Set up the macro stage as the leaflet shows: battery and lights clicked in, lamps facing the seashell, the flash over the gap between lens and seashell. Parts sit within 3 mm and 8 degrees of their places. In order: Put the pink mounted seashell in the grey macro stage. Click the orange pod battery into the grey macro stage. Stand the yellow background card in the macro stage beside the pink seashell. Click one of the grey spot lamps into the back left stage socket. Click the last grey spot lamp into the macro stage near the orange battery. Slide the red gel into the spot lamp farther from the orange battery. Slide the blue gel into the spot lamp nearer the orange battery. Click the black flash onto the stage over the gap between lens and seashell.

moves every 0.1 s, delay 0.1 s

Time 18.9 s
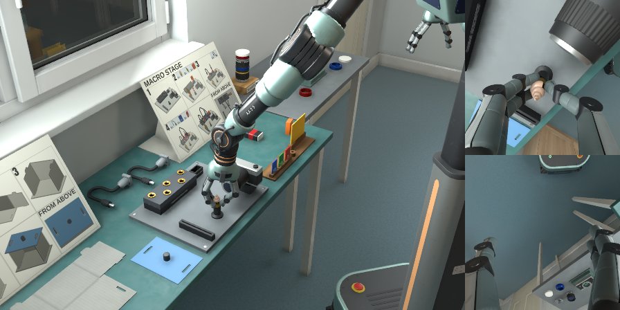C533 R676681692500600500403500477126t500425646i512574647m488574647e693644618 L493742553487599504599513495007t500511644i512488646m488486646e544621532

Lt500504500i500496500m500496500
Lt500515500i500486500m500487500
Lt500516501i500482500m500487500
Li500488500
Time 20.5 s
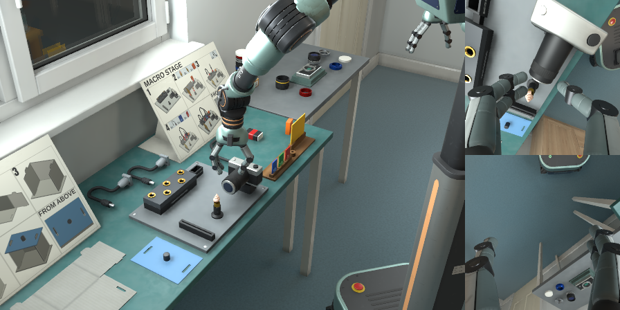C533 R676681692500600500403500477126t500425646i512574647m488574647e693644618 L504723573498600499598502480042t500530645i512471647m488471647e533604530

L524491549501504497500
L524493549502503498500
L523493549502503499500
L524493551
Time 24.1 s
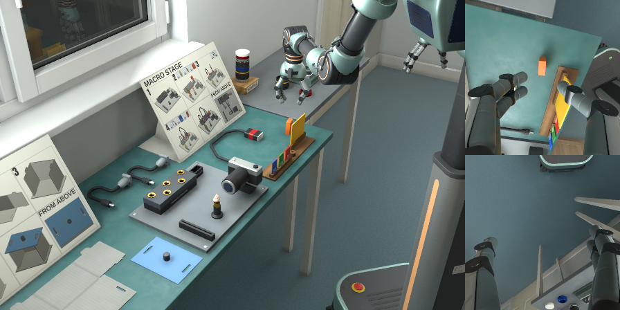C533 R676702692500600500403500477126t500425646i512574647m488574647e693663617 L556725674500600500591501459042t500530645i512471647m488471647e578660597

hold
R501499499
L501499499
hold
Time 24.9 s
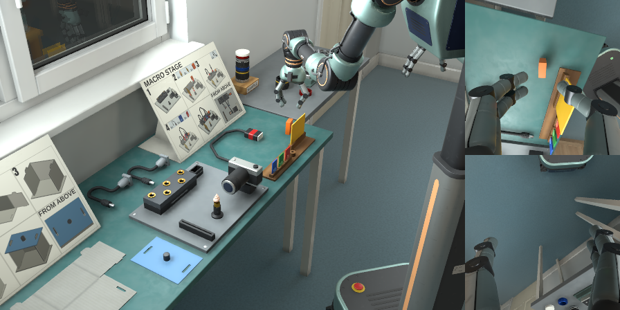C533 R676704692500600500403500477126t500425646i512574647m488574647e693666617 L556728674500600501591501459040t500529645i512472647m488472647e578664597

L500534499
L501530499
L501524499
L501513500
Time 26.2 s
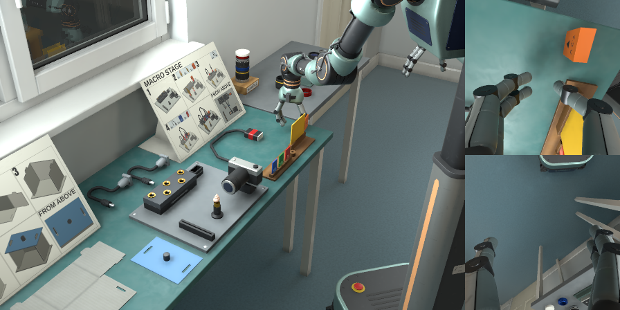C533 R676704692500600500403500477126t500425646i512574647m488574647e693666617 L556747674500600500591499459029t500524646i512478647m488478647e578662602

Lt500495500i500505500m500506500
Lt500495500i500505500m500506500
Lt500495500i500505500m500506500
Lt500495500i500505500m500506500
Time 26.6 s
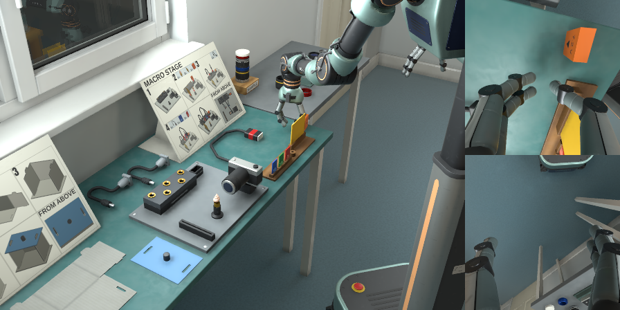C533 R676704692500600500403500477126t500425646i512574647m488574647e693666617 L556747674500600500591499459017t500518646i512483647m488485647e578662602

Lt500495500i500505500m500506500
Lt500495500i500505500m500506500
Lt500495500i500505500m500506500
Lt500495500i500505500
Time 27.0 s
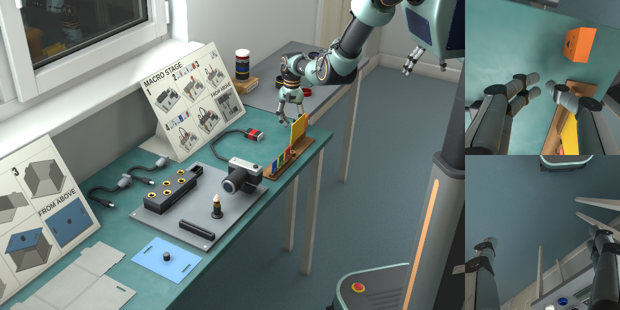C533 R676704692500600500403500477126t500425646i512574647m488574647e693666617 L556747674500600500591499459004t500511646i512489647m488492647e578662602

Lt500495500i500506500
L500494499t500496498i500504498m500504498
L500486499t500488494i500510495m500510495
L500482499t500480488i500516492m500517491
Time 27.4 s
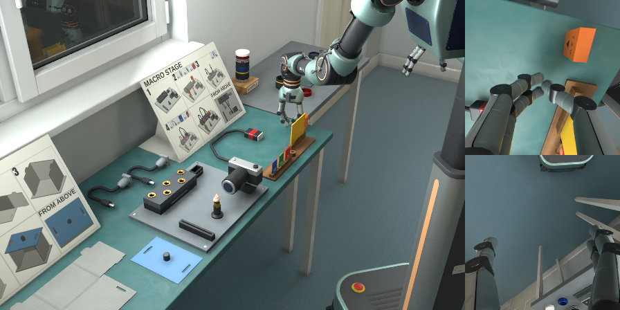C533 R676704692500600500403500477126t500425646i512574647m488574647e693666617 L556746674500600500591499459000t500507645i512495647m488496647e578662602

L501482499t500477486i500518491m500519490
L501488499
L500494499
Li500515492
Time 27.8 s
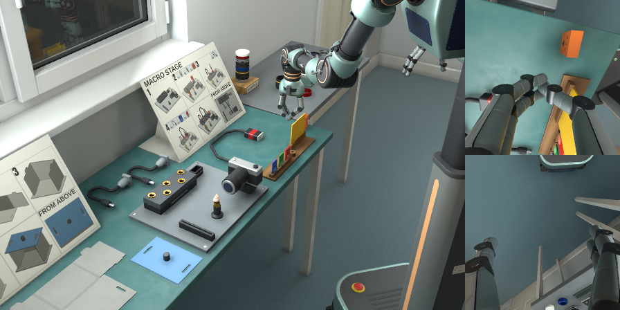C533 R676704692500600500403500477126t500425646i512574647m488574647e693666617 L556740674500600500591500459000t500502643i512499644m488499645e578663600

hold
L501499500
L512496506t500487491i500509494m500510493
L528492515500501500500t500504499i500493500m500494499
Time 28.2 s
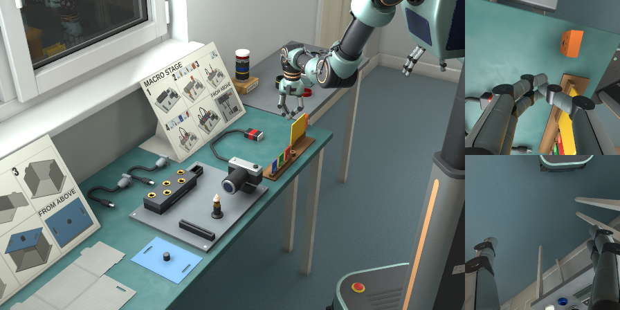C533 R676704692500600500403500477126t500425646i512574647m488574647e693666617 L556739675500600500591499459000t500502643i512499644m488499645e578663600

L536492520t500521502i500478502m500483501
L534494519500501501500t500521503i500480502m500477502
L524497513t500522503i500480502m500479502
L510498505
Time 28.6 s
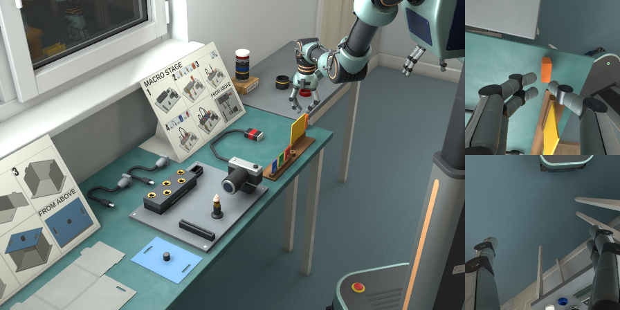C533 R677704692500600500403500477126t500425646i512574647m488574647e693666617 L570737683500600499591500458021t500519645i512481646m488483646e586661606

hold
Lm500497500
hold
hold
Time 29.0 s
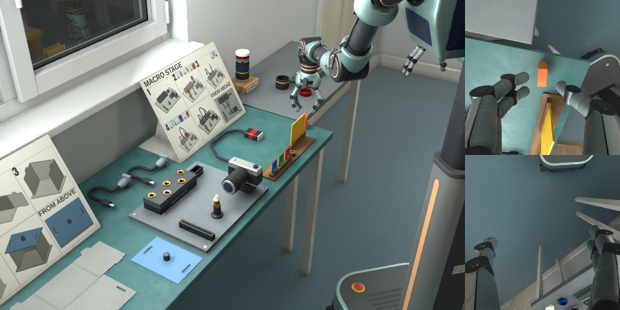C533 R676704692500600500403500477126t500425646i512574647m488574647e693666617 L571737683500600500591500458038t500528645i512473647m488473647e587661607

L501511499501501500500
L500521498
L499522498
L499518499
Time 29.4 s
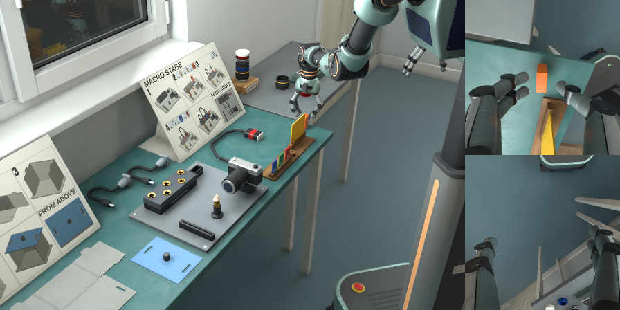C533 R677704692500600500403500477126t500425646i512574647m488574647e693666617 L571743683500600500590500457038t500528645i512473647m488473647e587660608

L500510499
hold
hold
hold
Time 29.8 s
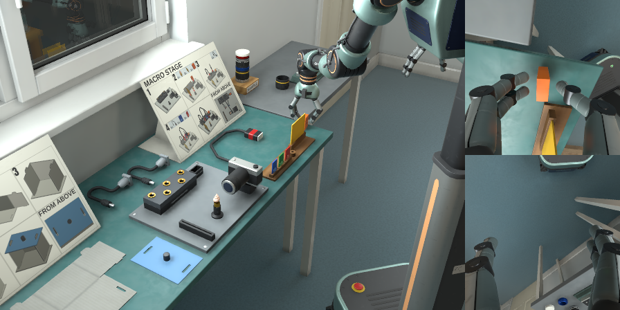C533 R676704692500600500403500477126t500425646i512574647m488574647e693666617 L571747683500600500590500457038t500528645i512473647m488473647e586659610

Lt500496500i500504500m500504500
Lt500495500i500505500m500505500
Lt500495500
Lt500495500i500505500m500505500
Lt500495500i500505500m500505500
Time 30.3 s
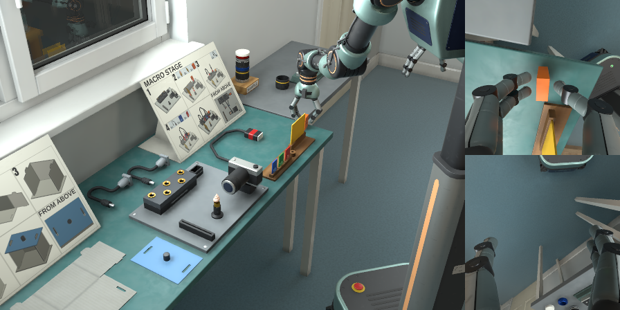C533 R676704692500600500403500477126t500425646i512574647m488574647e693666617 L571747683500600500590500457030t500524645i512477647m488477647e586659610

Lt500495500i500505500m500505500
Lt500495500i500505500m500505500
Lt500495500i500505500m500505500
Lt500495500i500505500m500505500
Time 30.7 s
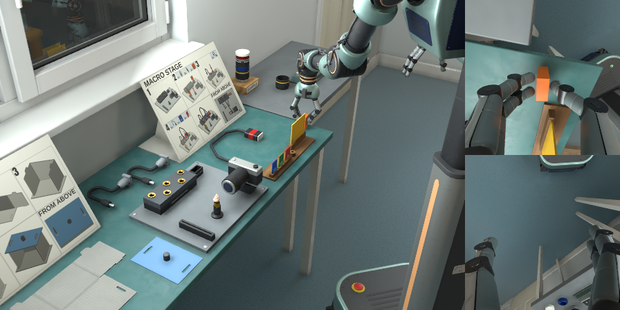C533 R676704692500600500403500477126t500425646i512574647m488574647e693666617 L571747683500600500590500457019t500518645i512482647m488482647e586659610

Lt500495500i500505500m500505500
L501497499t500499500i500501500m500501500
L501491499t500490496i500507497m500507497
L500485499t500481490i500515493m500514493
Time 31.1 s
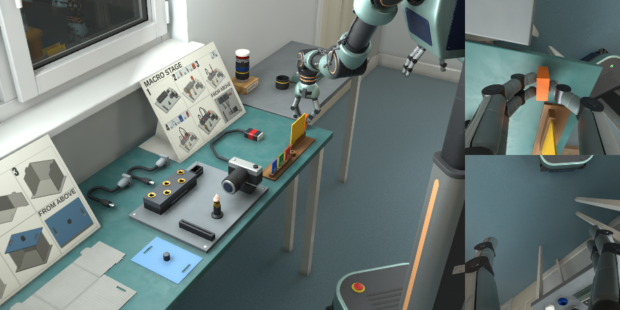C533 R676704692500600500403500477126t500425646i512574647m488574647e693666617 L571747683500600500590500457013t500516646i512485647m488485647e586659610

L500482499t500474485i500520490m500520490
L501483498t500475486i500519491m500519491
L501489499t500476487i500520491m500520491
hold
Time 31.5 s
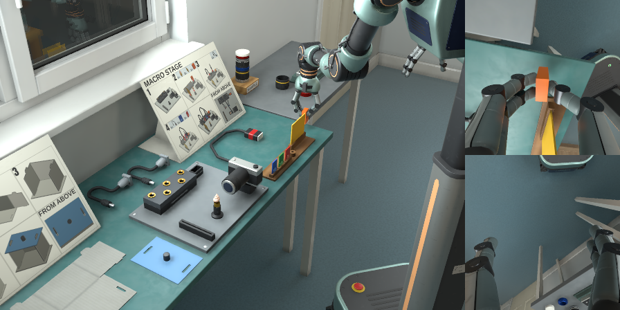C533 R676704692500600500403500477126t500425646i512574647m488574647e693666617 L571740683500600501590500457010t500513645i512486646m488486646e587661607

hold
hold
L484497491498500500500
L468496482497500499500
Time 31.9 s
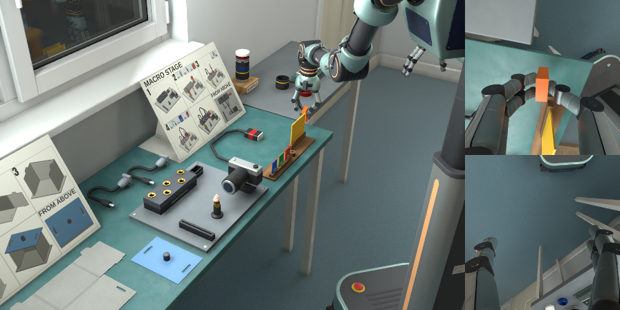C533 R676704692500600500403500477126t500425646i512574647m488574647e693666617 L571739683500600500590500457010t500513645i512486646m488486646e587661607

L458495476497500498500
L456494473497501498500
L455494470496502498500
L458495469497502497500
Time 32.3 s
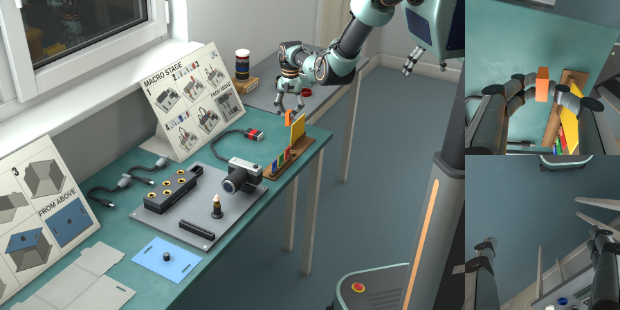C533 R676704692500600500403500477126t500425646i512574647m488574647e693666617 L552738672502600495590496456010t500513645i512486646m488486646e576662602

L459496467498502497500
L460497466498502498500
L461497465498502498500
L460497465499502498500
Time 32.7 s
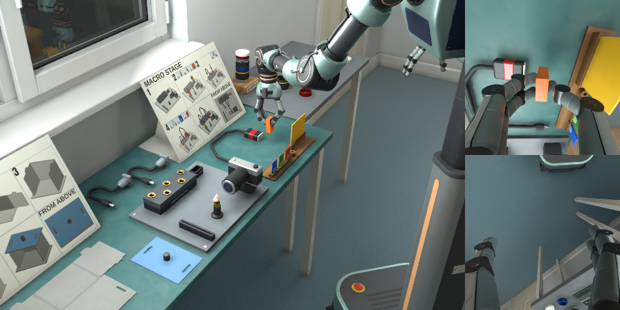C533 R676704692500600500403500477126t500425646i512574647m488574647e693666617 L534737658506599491588491453010t500513645i512486646m488486646e563661593

L461497466499503498500
L460496465499503499500
L461495465499502499500
L461495464499502498500
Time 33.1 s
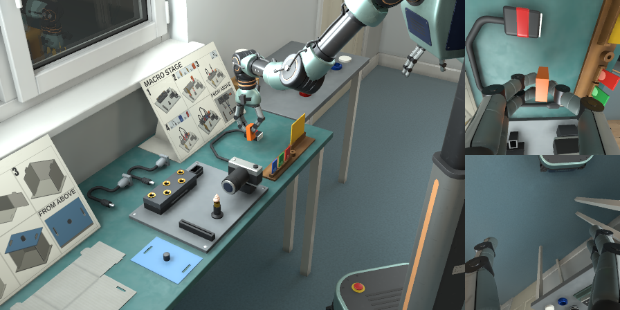C533 R676704692500600500403500477126t500425646i512574647m488574647e693666617 L517735644508599490586488450010t500513645i512486646m488486646e551657584

L462495465
L462495464500502499500
L463494465
L462494464499501500500
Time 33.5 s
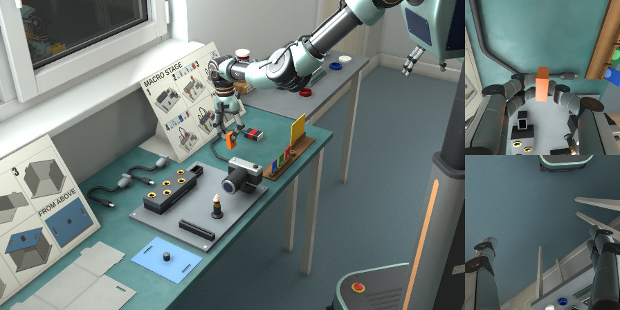C533 R676704692500600500403500477126t500425646i512574647m488574647e693666617 L499734629510599489584485448010t500513645i512486646m488486646e541651576

L464496464499501501500
L463495463
L463495463500501502500
L467496466500501503500
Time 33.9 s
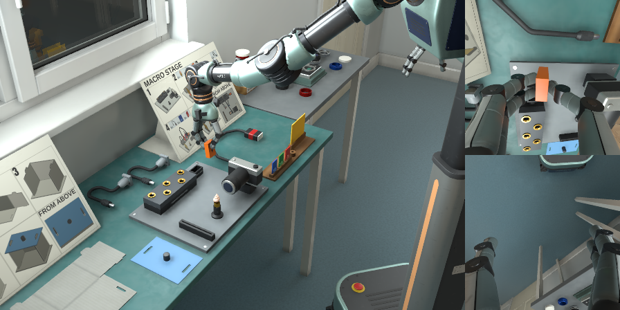C533 R676704692500600500403500477126t500425646i512574647m488574647e693666617 L483732613509599488584486447010t500513645i512486646m488486646e534644572

L476504475499501503500
L488511487
L497509495
L500502499500500501500
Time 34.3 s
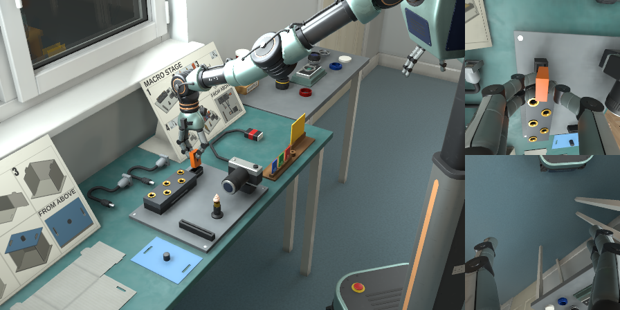C533 R676704692500600500403500477126t500425646i512574647m488574647e693666617 L473735604507599487583487446010t500513645i512486646m488486646e531641576

hold
L502498499
hold
hold
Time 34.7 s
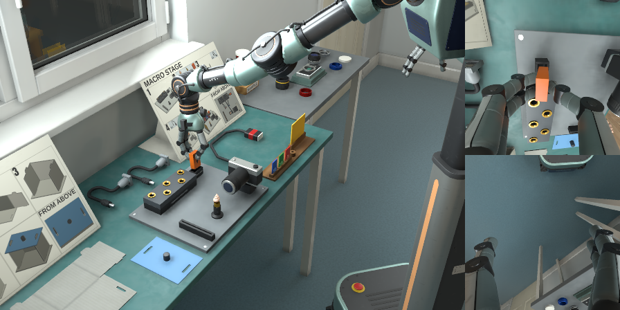C533 R676704692500600500403500477126t500425646i512574647m488574647e693666617 L473736604506599487583488446010t500513645i512486646m488486646e531641577

hold
hold
L502498500
hold
hold
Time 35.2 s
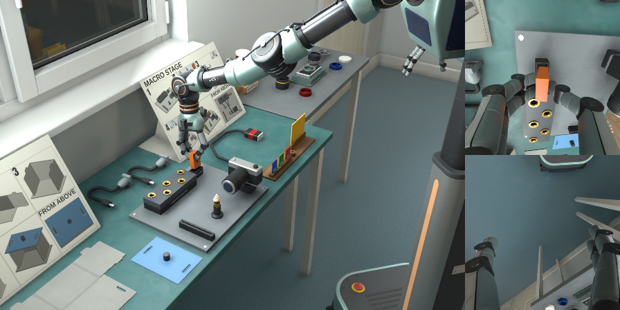C533 R676704692500600500403500477126t500425646i512574647m488574647e693666617 L473736604506599487583488446010t500513645i512486646m488486646e531641577

L502498499
hold
hold
L502500499
L502503498
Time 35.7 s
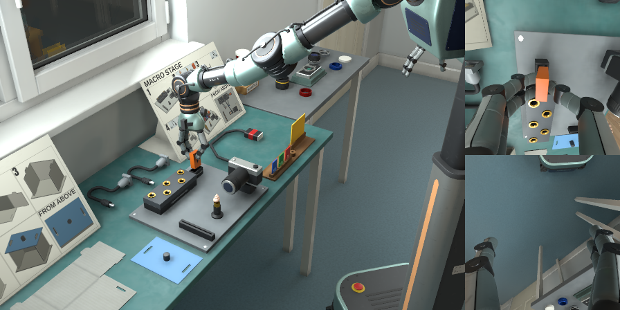C533 R676704692500600500403500477126t500425646i512574647m488574647e693666617 L473736604506599487583488446010t500513645i512486646m488486646e532641577

L502503499499500501500
hold
L500498502
L500498502
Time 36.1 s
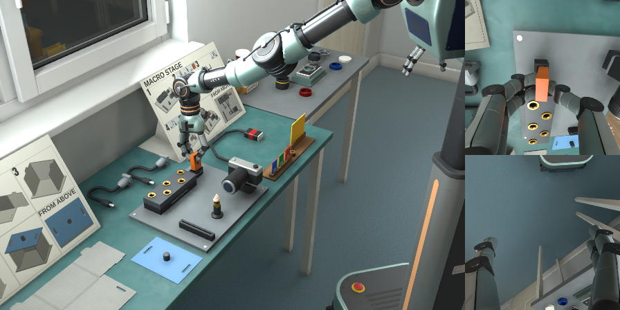C533 R676704692500600500403500477126t500425646i512574647m488574647e693666617 L474737604506599486584488446010t500513645i512486646m488486646e532641579

L501499503501500500500
L501499502503500501500
L502499498506500503500
L503501496509500505500
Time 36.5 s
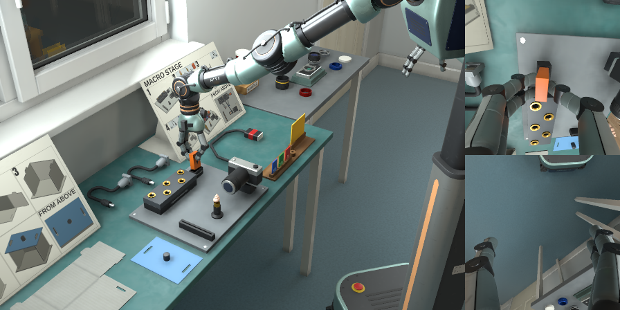C533 R676704692500600500403500477126t500425646i512574647m488574647e693666617 L473737605505599488584489446010t500513644i512486646m488486646e532641580

L504502495510500505500
L505503495509500505500
L504504496506500503500
L503505497
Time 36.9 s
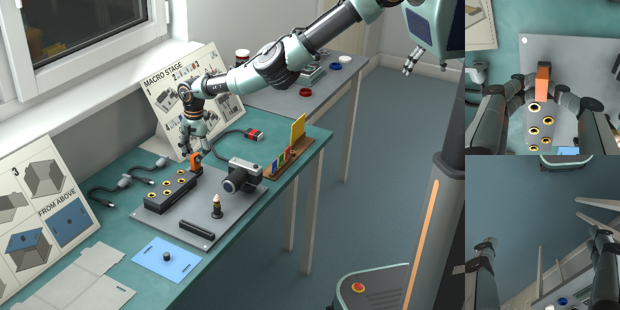C533 R676704692500600500403500477126t500425646i512574647m488574647e693666617 L474738604498600500584502445010t500513644i512486646m488486646e532642562

hold
Lt500477488i500521490
hold
hold
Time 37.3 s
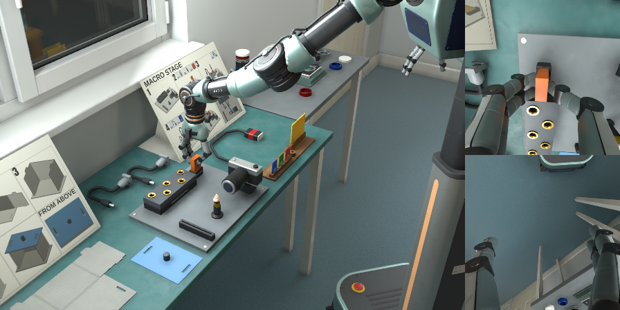C533 R676704692500600500403500477126t500425646i512574647m488574647e693666618 L474740603497600502584504446010t500513644i512486646m488486646e532642561

hold
L501502499
L501507499
L502509499
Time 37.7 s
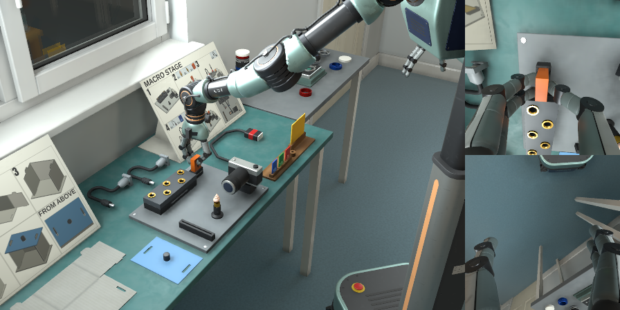C533 R676704692500600500403500477126t500425646i512574647m488574647e693666617 L474740603497600503584504446010t500513644i512486646m488486646e532642561

L502509499
L502510499
L502511499
L502508500
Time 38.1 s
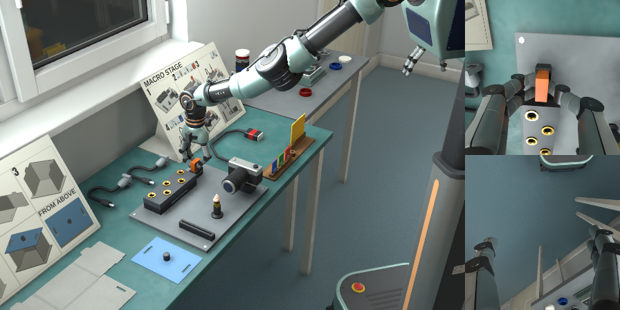C533 R677704692500600500403500477126t500425646i512574647m488574647e693666617 L474744603497600503584504446010t500513644i512486646m488486646e534644565

hold
hold
hold
L502502499
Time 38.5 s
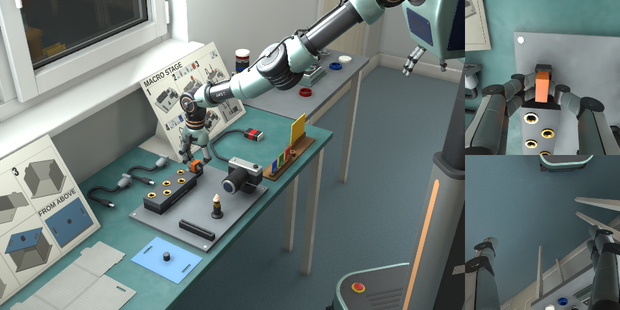C533 R677704692500600500403500477126t500425646i512574647m488574647e693666617 L474745603497600503584504446010t500513644i512487646m488487646e534644567

L502499499
L502497500
L502496500
hold
